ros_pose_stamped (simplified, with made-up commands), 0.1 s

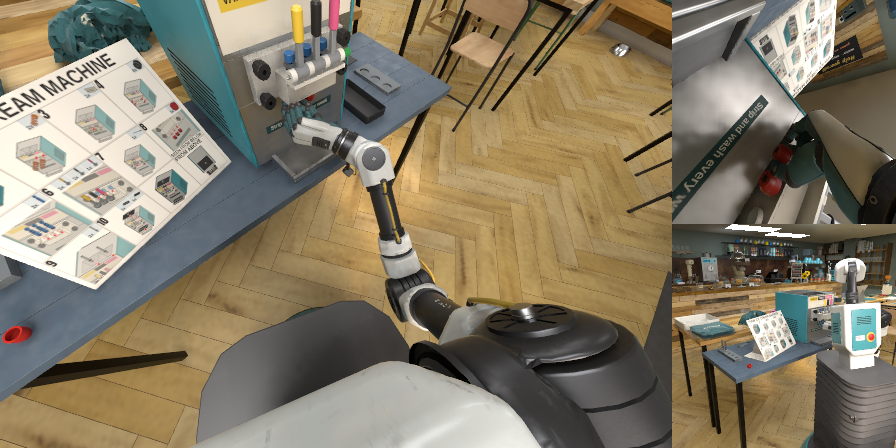R 643 -121 899, 95 13 27, -13 99 0, 14, tips 17 26 124, 15 65 125, 7 45 63, -10 43 56, -22 42 51. Base. Head -20 52. Camera 161 -28 1245, 40 -21 -89, -33 -94 7
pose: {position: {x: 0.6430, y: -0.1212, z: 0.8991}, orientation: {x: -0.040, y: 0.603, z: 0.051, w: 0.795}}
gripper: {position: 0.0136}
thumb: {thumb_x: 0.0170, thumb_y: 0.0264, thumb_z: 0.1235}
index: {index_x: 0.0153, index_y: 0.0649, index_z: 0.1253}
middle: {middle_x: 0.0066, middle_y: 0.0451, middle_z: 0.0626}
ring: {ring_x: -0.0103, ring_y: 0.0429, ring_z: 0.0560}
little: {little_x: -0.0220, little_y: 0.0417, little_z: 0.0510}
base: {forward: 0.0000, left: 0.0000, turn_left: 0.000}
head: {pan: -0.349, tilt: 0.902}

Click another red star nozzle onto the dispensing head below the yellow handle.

pose: {position: {x: 0.6412, y: -0.1212, z: 0.9003}, orientation: {x: -0.040, y: 0.602, z: 0.051, w: 0.795}}
gripper: {position: 0.0002}
thumb: {thumb_x: 0.0150, thumb_y: 0.0394, thumb_z: 0.1205}
index: {index_x: 0.0173, index_y: 0.0509, index_z: 0.1213}
middle: {middle_x: 0.0066, middle_y: 0.0446, middle_z: 0.0629}
ring: {ring_x: -0.0107, ring_y: 0.0425, ring_z: 0.0556}
little: {little_x: -0.0216, little_y: 0.0417, little_z: 0.0510}
base: {forward: 0.0000, left: -0.0002, turn_left: 0.000}
